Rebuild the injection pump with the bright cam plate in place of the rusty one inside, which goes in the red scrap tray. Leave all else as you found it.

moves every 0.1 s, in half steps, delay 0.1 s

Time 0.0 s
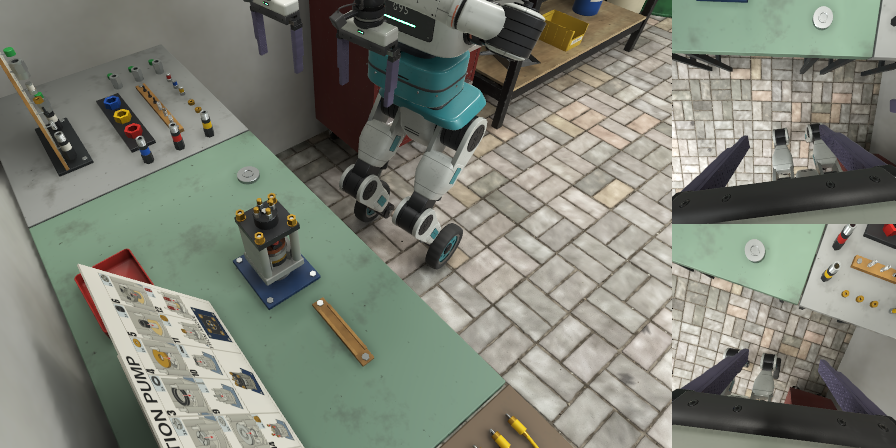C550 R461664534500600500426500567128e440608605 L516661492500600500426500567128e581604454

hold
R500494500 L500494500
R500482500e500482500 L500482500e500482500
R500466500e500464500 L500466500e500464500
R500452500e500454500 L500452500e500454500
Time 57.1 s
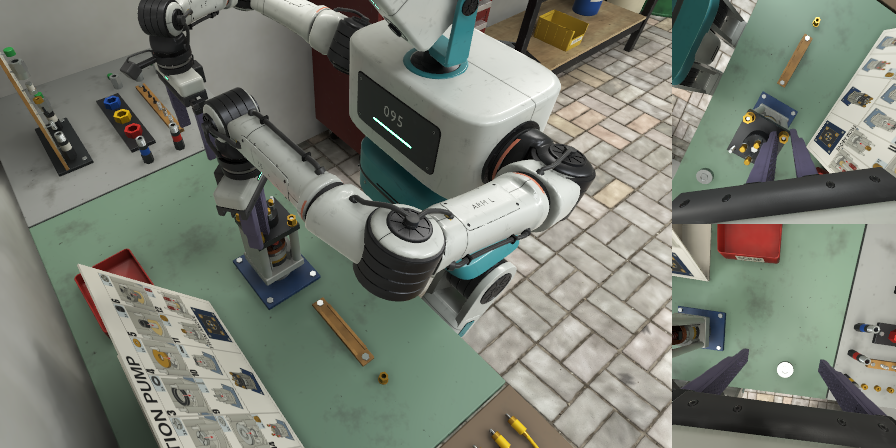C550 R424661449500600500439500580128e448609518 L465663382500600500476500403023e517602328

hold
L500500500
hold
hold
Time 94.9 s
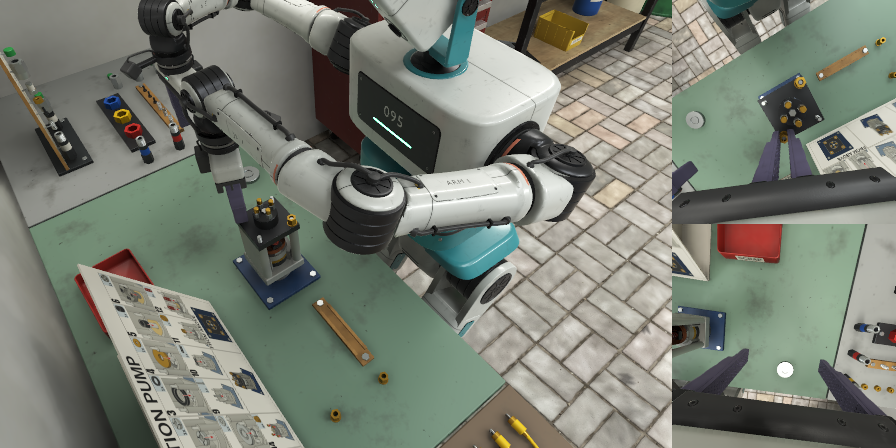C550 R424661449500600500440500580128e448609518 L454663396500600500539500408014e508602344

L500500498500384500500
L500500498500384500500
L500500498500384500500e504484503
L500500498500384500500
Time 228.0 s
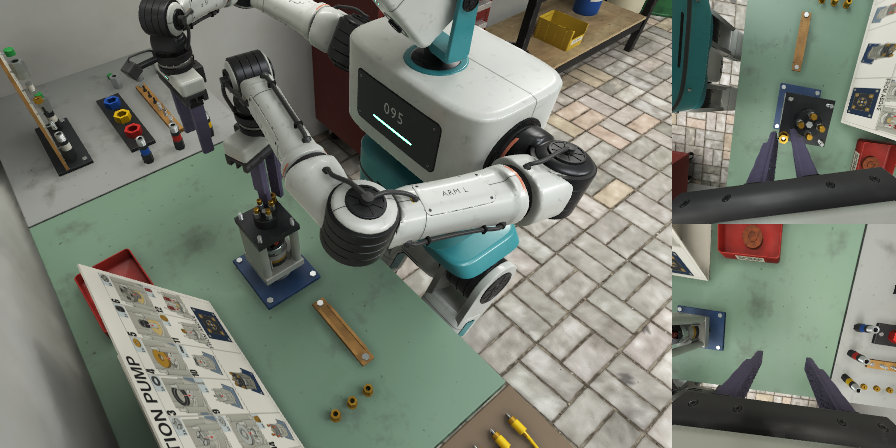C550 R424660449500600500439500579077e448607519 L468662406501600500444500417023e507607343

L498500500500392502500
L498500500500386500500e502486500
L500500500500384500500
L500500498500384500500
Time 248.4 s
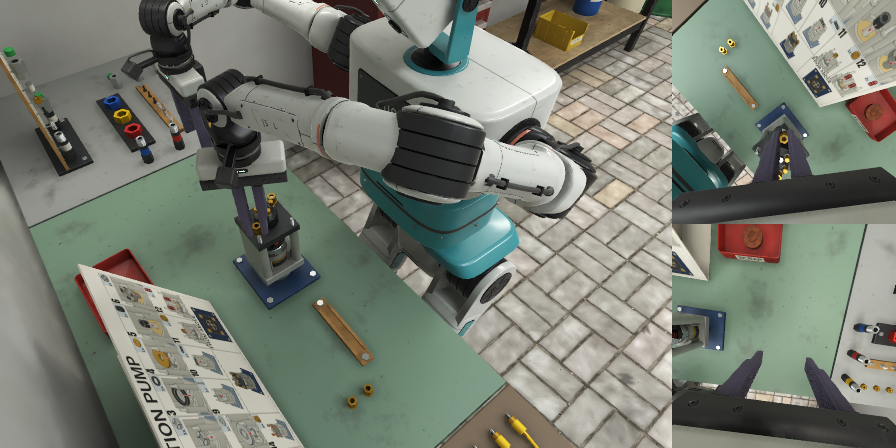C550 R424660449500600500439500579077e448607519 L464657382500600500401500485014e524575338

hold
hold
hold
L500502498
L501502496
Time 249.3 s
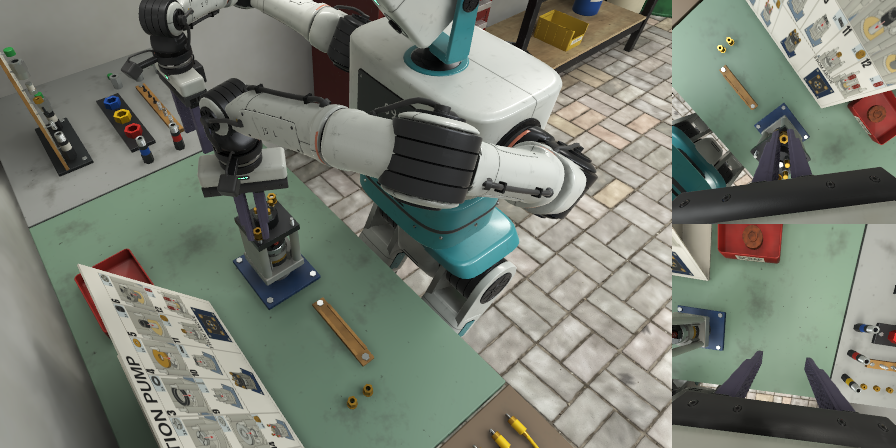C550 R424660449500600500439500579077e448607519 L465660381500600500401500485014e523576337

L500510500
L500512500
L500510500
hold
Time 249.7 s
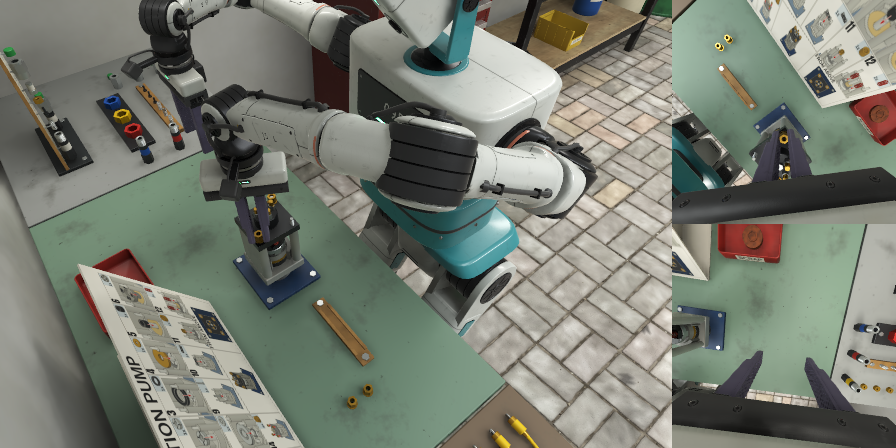C550 R424660449500600500439500579077e448607519 L465662382500600500401500485014e522577337

hold
L500504498500548500500
L500504498500596500500e494524483
L500504498500614500500
L500504498500616500500
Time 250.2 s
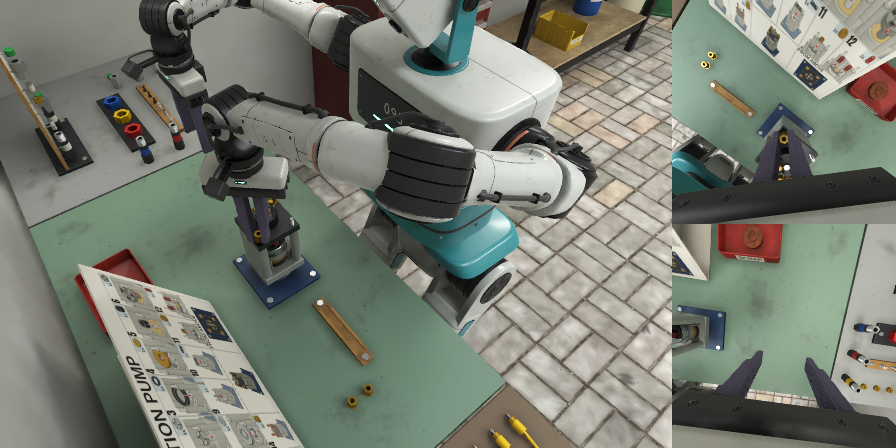C550 R424660449500600500439500579077e448607519 L464662382500600500402500519014e522580335

L500504498500618500500e494528485
L500504498500618500500
L500504498500618500500
L500504498500618500500e495522489
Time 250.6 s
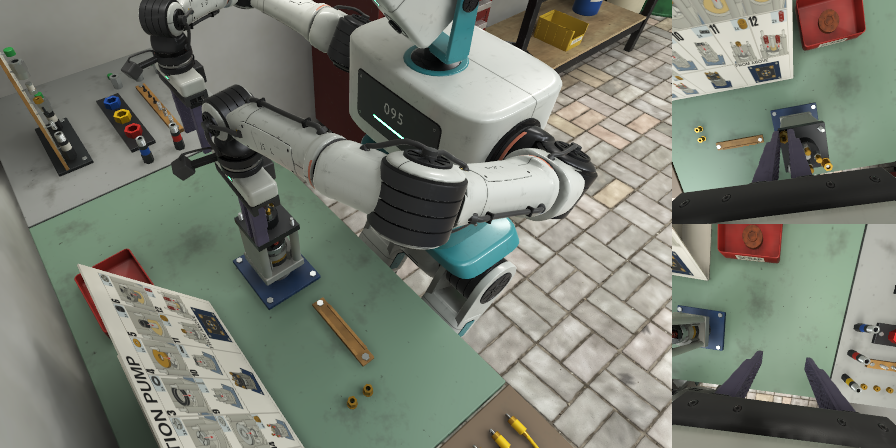C550 R424661449500600500439500579077e448608519 L464662382500600500451500587014e520586332

L502504498500618500500
L503504496500618500500
L501504496500618500500e495524491
L501504496500616500500
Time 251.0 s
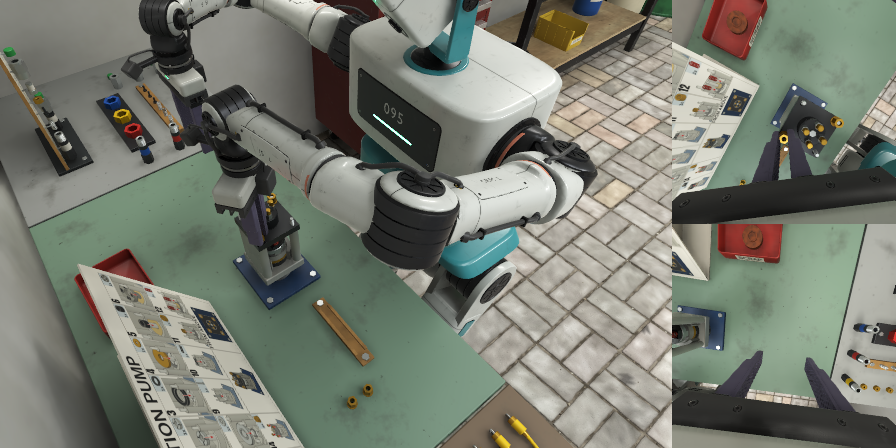C550 R424660449500600500439500579077e448607519 L464662382500600500536500593014e519591330

L501504496500616500500
L501504496500618500500e497520494
L501504496500618500500
L501504496500616500500
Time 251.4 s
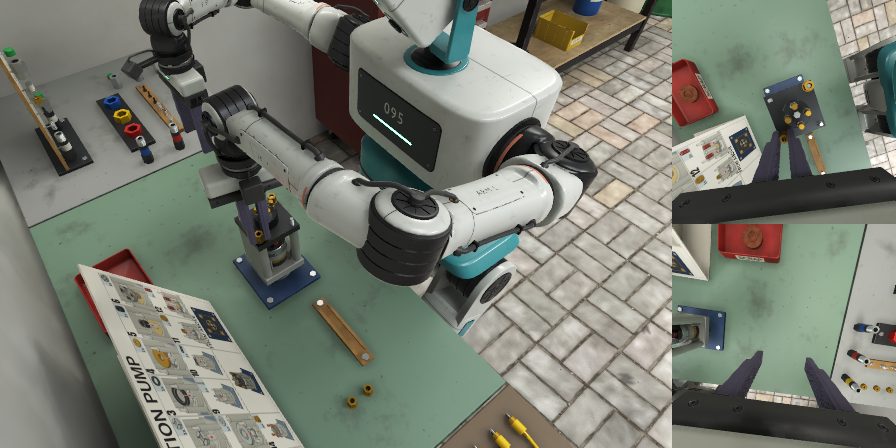C550 R424660449500600500439500579077e448607519 L464662382500600500595500533014e518596329

L501504496500616500500e499516496
L501504496500618500500
L499504496500618500500
L499504496500618500500e499516496
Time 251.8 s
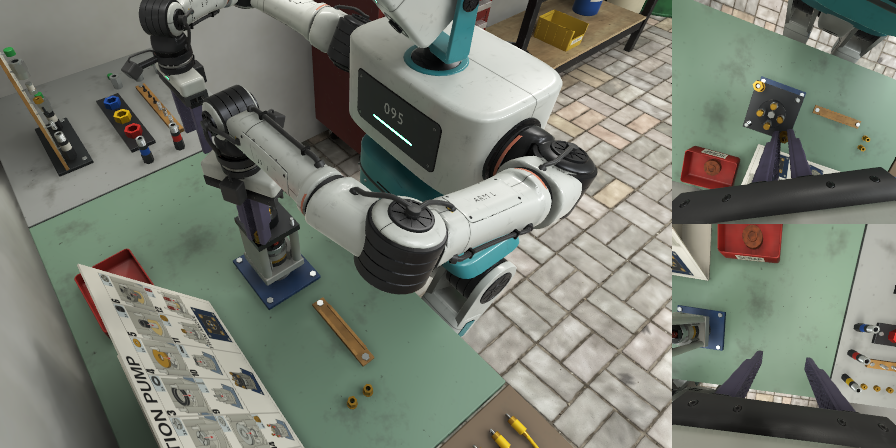C550 R424661449500600500439500579077e448608519 L465662382500600500586500449014e517599328

L499504496500616500500
L499504496500616500500
L499504496500618500500e501512496
L499504496500610500500
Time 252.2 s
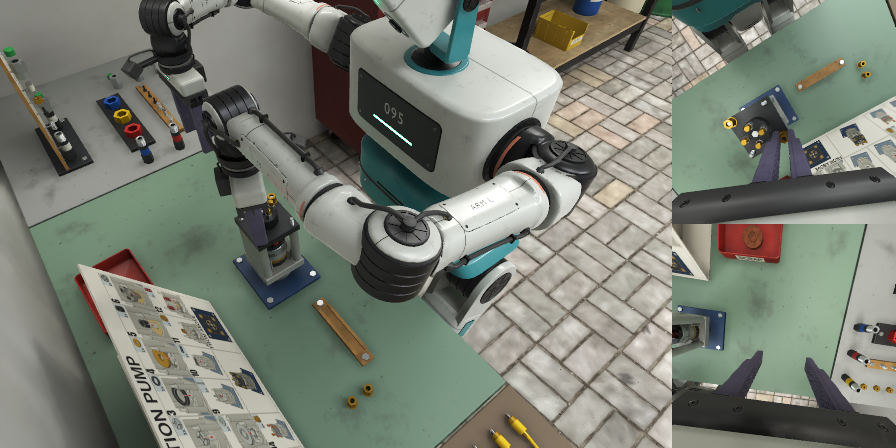C550 R424660449500600500439500579077e448607519 L465662382500600500516500401014e516603328

L499504496500568500500
L498504498500526500500
hold
hold
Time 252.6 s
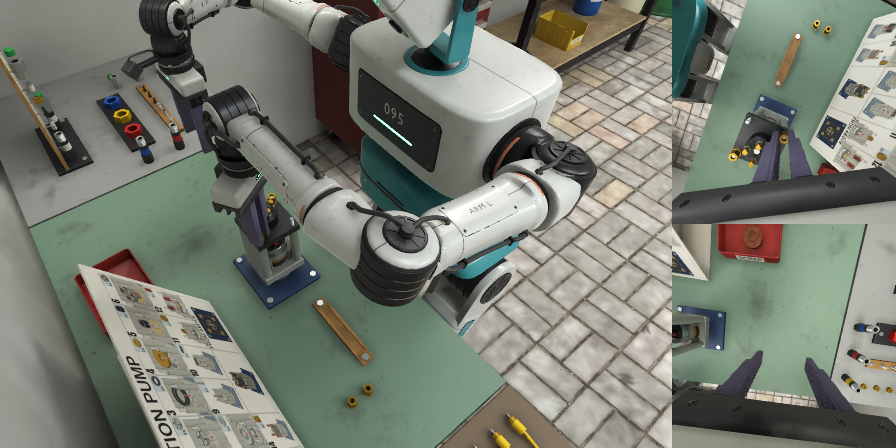C550 R424660449500600500439500579077e448607519 L465662382500600500464500407014e516604328

L500500500
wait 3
L500500500500500500510
L500500500500500500509
hold
hold
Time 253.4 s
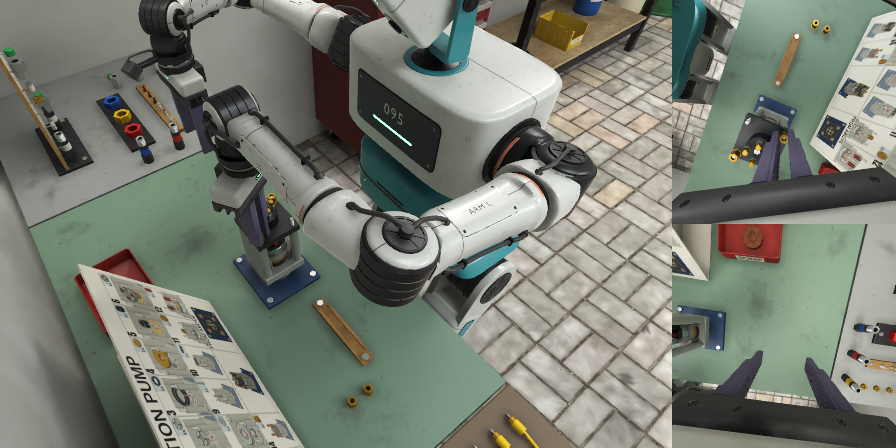C550 R424660449500600500439500579077e448607519 L465662382500600500464500407014e516604328

hold
hold
L500500500500496500500
L498502498500460500500
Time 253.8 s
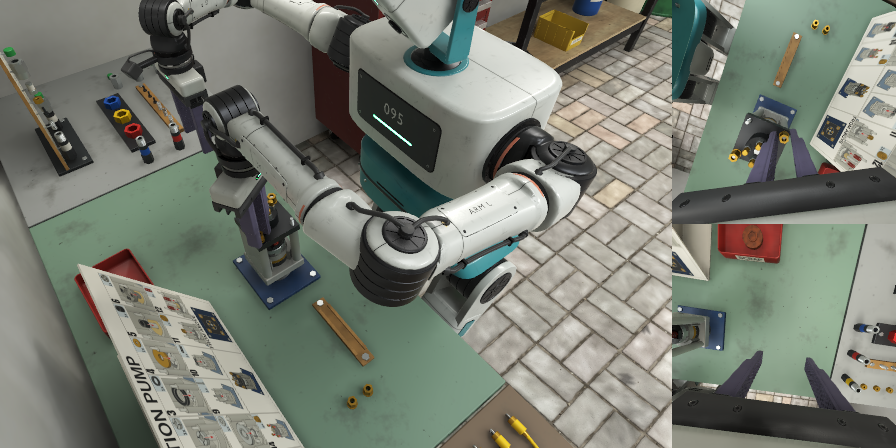C550 R424660449500600500439500579077e448607519 L465662382500600500464500407023e516604328

L498502498500416500500
L500502498500390500500e504488499
L500500498500384500500
L500500500500384500500
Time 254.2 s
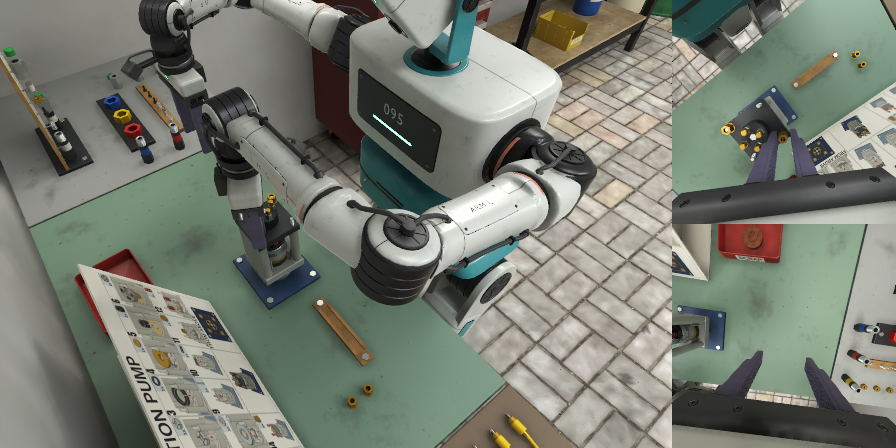C550 R424661449500600500439500579077e448608519 L465663381500600500527500404023e516603328

L500500500500384500500e504484501
L500500500500384500500
L500498500500384500500
L500500500500384500500e504482503
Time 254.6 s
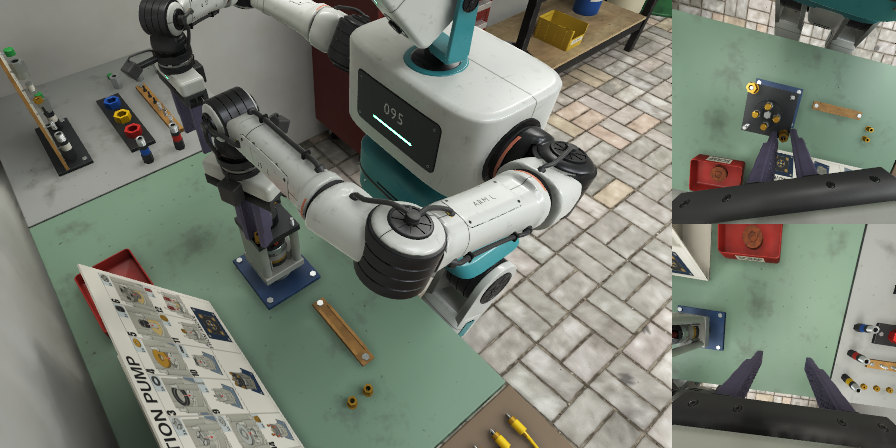C550 R424660449500600500439500579077e448608519 L464662381500600500591500458023e517600328

L500500500500384500500
L500500502500384500500e503480504
L500500500500384500500
L500498500500384500500e505478505
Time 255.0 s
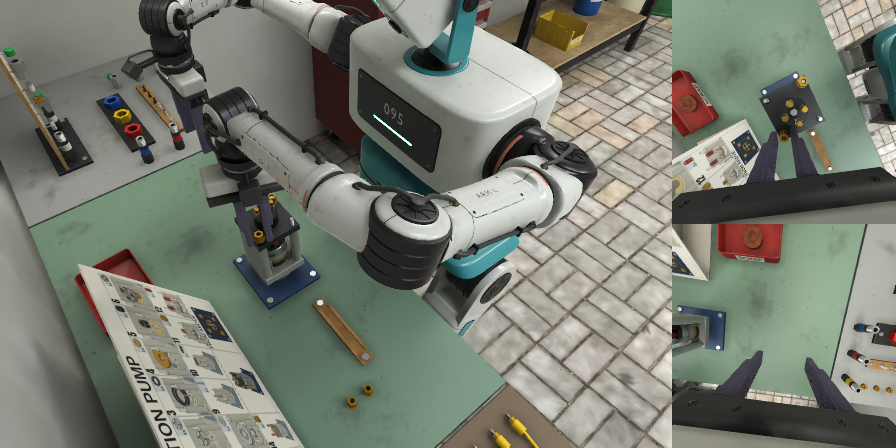C550 R424660449500600500439500579077e448607519 L464662381500600500590500543023e518597328

L500500500500384500500
L500500500500384500500e505478507
L500500500500384500500
L500500500500384500500e505476507
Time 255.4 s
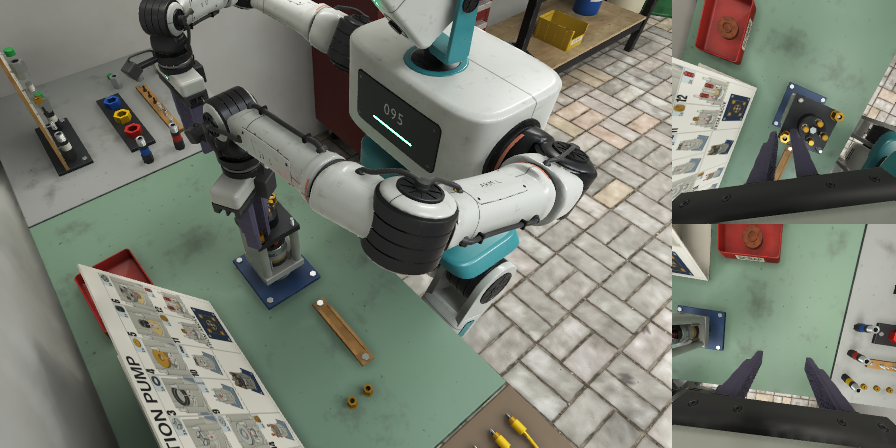C550 R424661449500600500439500579077e448608519 L464662381500600500525500597023e519592330

L500500500502384500500
L500500500502384500500e507476509
L500500500500384500500
L500498502500384500500
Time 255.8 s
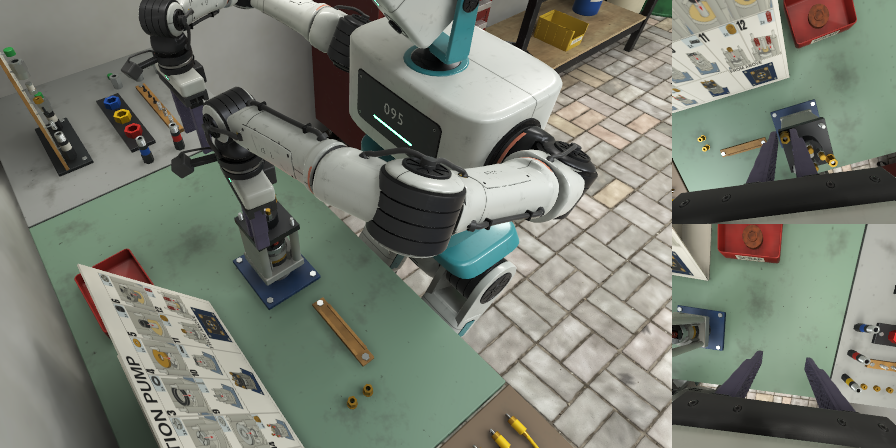C550 R424661449500600500439500579077e448608519 L464663381500600500442500582023e520587331

L500498502500384500500e506472513
L500500498500384500500
L500500500500386500500e510468517
L500500500502422500500
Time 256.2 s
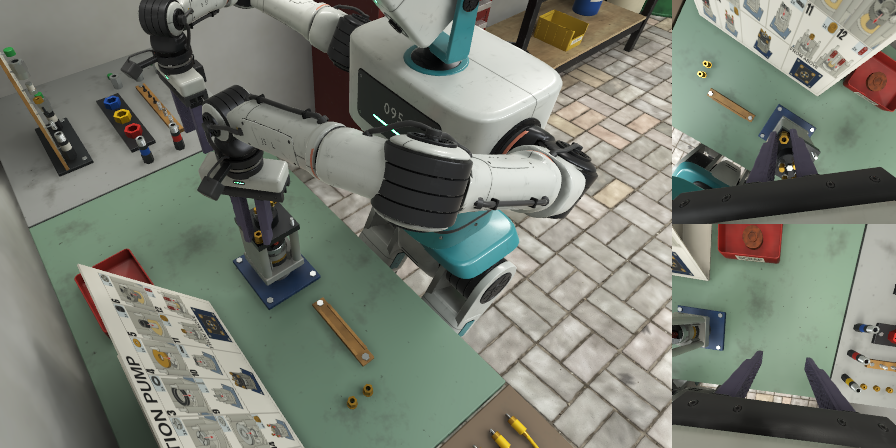C550 R424660449500600500439500579077e448607519 L464662381500600500400500508023e521581334

hold
L500500500500496500500
hold
L500500500500500500477
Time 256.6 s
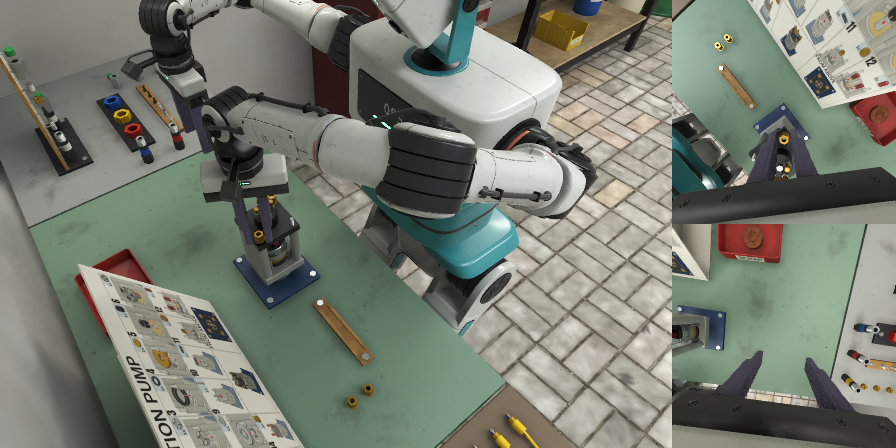C550 R424660449500600500439500579077e448608519 L464662381500600500401500484023e522579336

hold
hold
hold
L500500500500504500500
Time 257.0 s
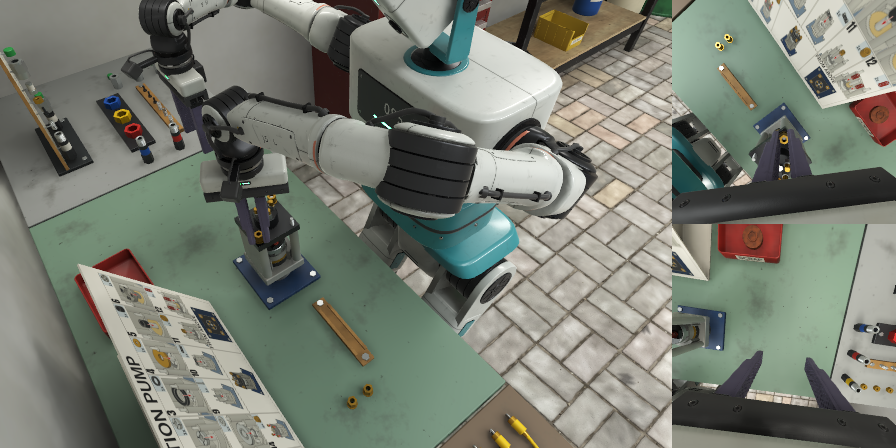C550 R424660449500600500439500579077e448607519 L465662381500600500401500484014e522579336

L500500500500540500500
L500500500500584500500
L500500500500610500500e494524485
L500500500500616500500
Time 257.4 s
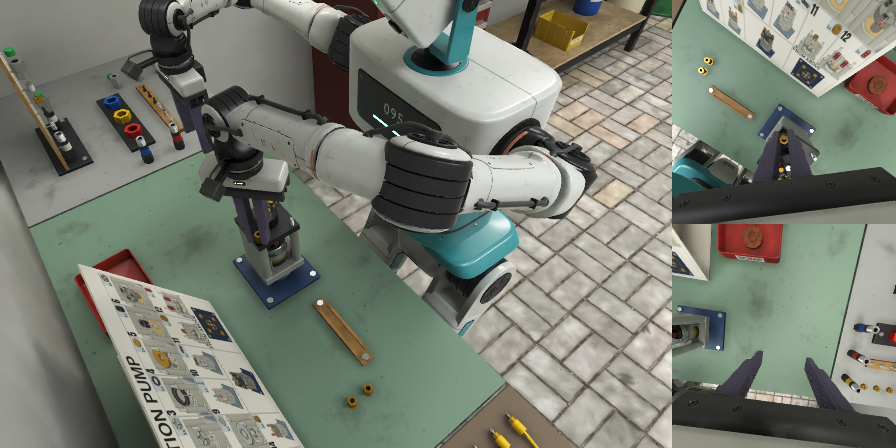C550 R424660449500600500439500579077e448608519 L464662381500600500403500526014e521581334

L502500500500616500500
L502500500500616500500e496524487
L502500498500616500500
L502500498500616500500
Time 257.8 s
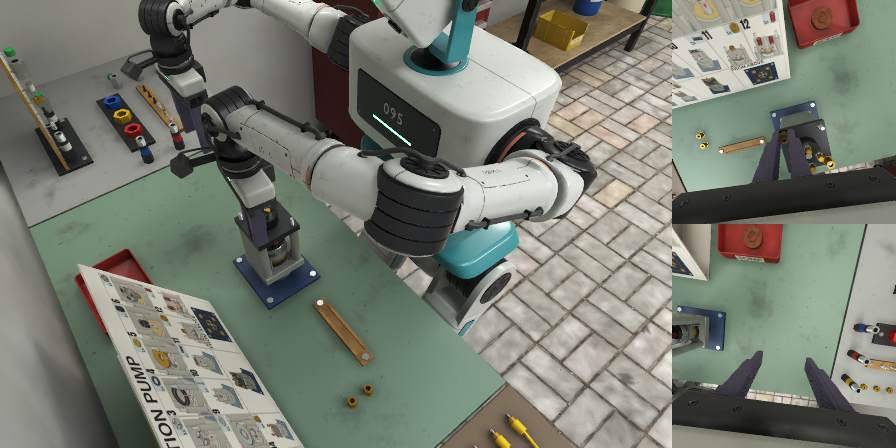C550 R424661449500600500439500579077e448607519 L464662382500600500458500591014e520587331

L502500498500616500500e497520492
L503500496500616500500
L503500496500616500500
L503500496500616500500e497520494
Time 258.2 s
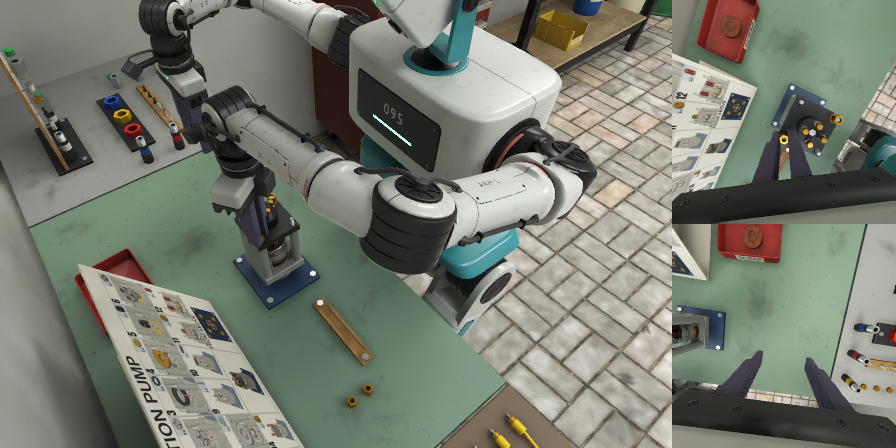C550 R424661449500600500439500579077e448608519 L464662382500600500542500591014e519592330

L503500494500616500500
L503500494498616500500
L503500494498616500500e496514497
L501500494500616500500
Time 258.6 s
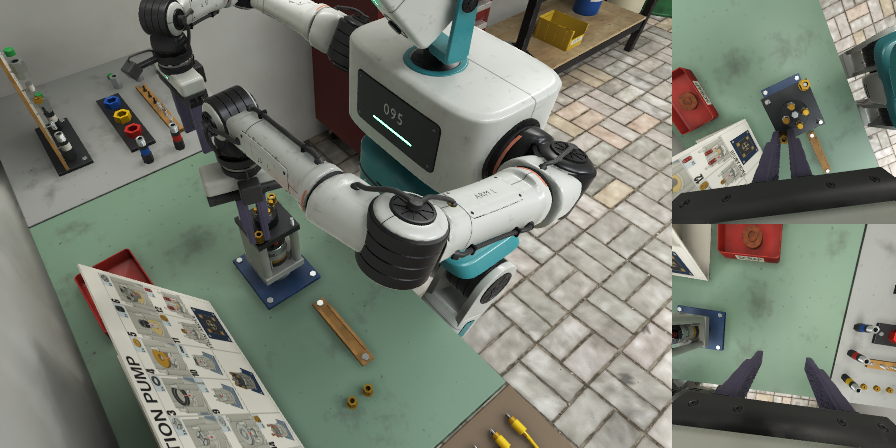C550 R424660449500600500439500579077e448608519 L464662382500600501597500526014e518597329

L501500494498616502500
L499500494500614502500e499512496
L499500494500616500500
L499500494500616502500
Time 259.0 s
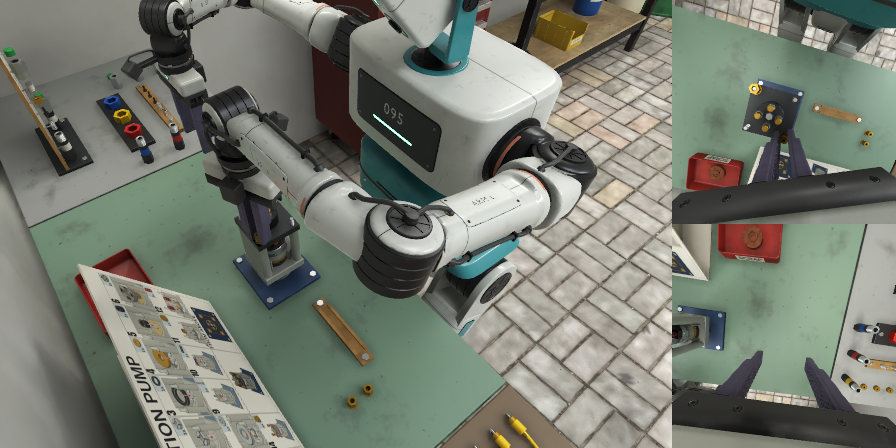C550 R424660449500600500439500579077e448607519 L465662382501600501582500443014e517600328

L499500494500616502500e501510496
L497500496500616502500
L497500496500614502500
L497500496500612502500e498508500
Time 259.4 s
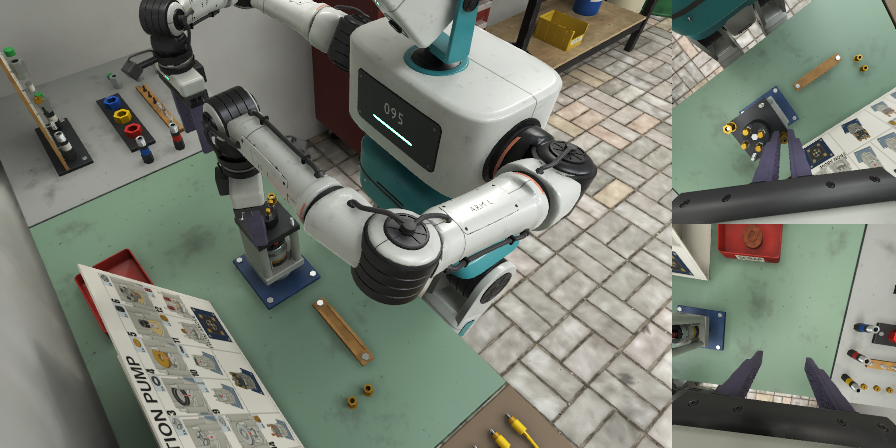C550 R424660449500600500439500579077e448608519 L465662382501600500509500400014e516603328

L496500497500578502500
L496500497
hold
L496500497500500502500
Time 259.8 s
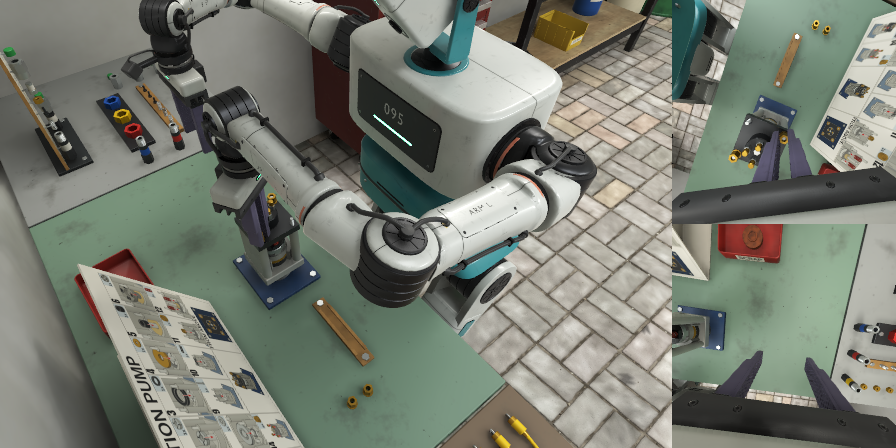C550 R424660449500600500439500579077e448608519 L465662382500600500464500407014e516605328

hold
L500500500500500500500
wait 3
L500500500500498500510
L500500500500500500509
L500500500500500500500
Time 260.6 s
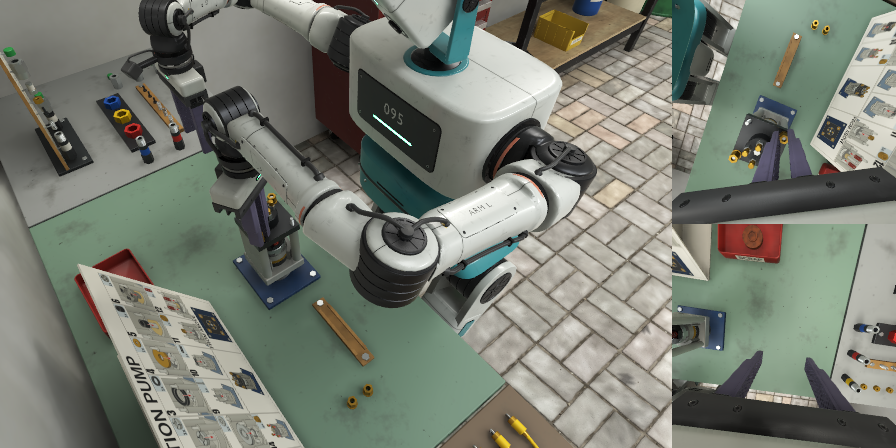C550 R424660449500600500439500579077e448608519 L465662382501600500464500407014e516605328

hold
hold
hold
hold
L498500500500470502500
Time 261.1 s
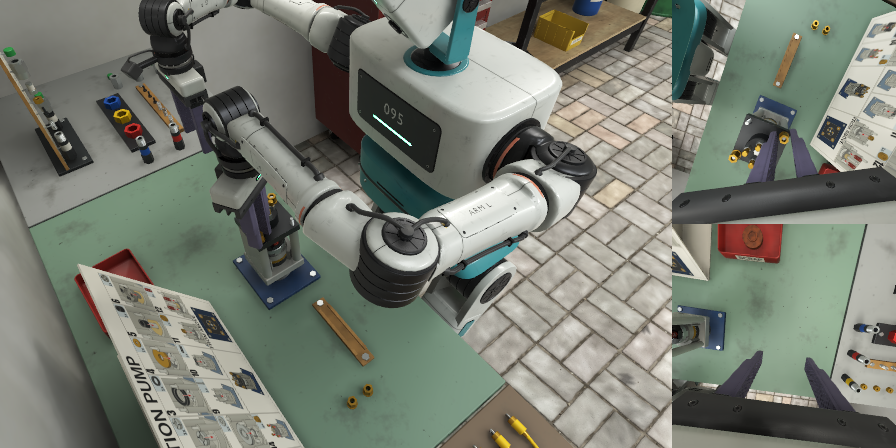C550 R424660449500600500439500579077e448608519 L465662382501600500464500407023e516605328

L498500498500422502500
L498500498500392500500e504488499
L498500500500384500500
L498500500500384500500
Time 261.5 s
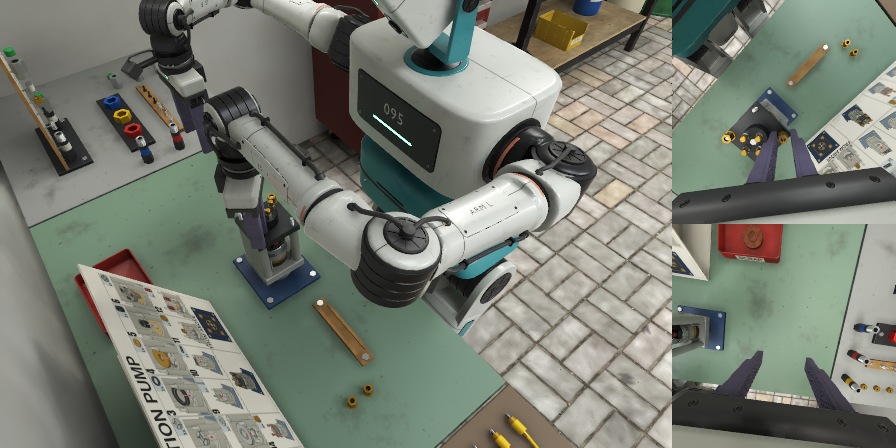C550 R424660449500600500439500579077e448608519 L465663381500600500512500401023e516604328

L500500500500384500500e504486501
L502500500500384500500
L500500500500384500500e504480503
L500500500500384500500
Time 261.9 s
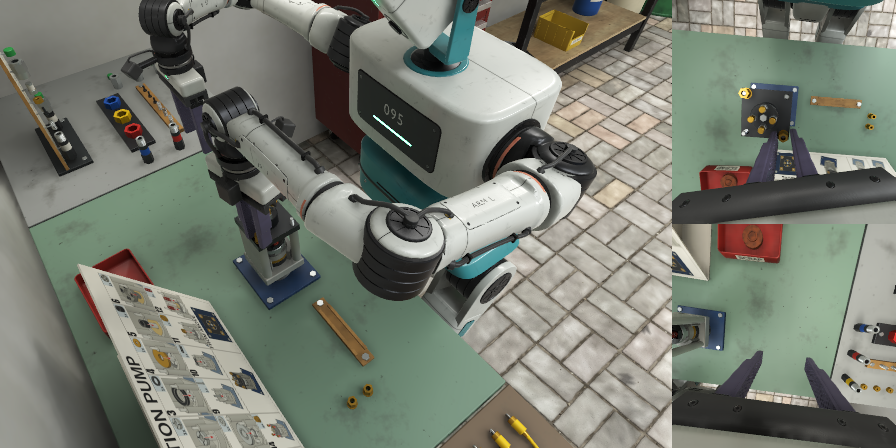C550 R424661449500600500439500579077e448608519 L464663381500600500584500445023e517601328

L500500498500384500500
L500500500500384500500e504484503
L500500500500384500500
L500498500500384500500e506480503
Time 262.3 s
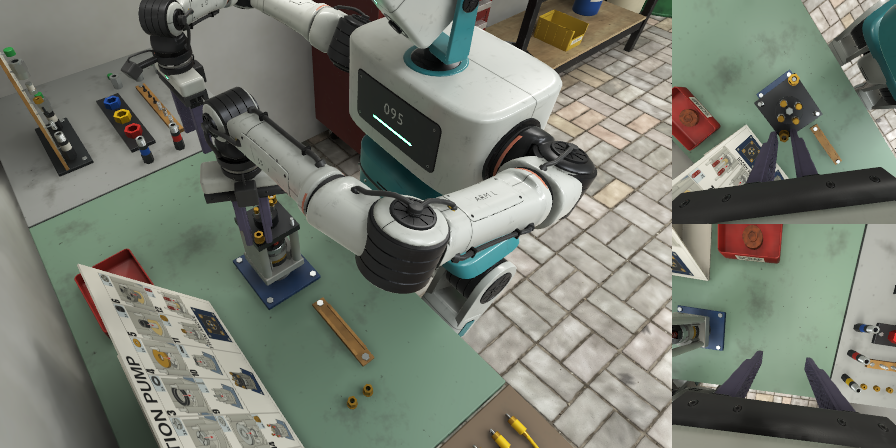C550 R424660449500600500439500579077e448608519 L464663381500600500596500529023e518597328

L500500500500384500500
L500500500500384500500e505478505
L500500502502384500500
L500500500500384500500e505478507
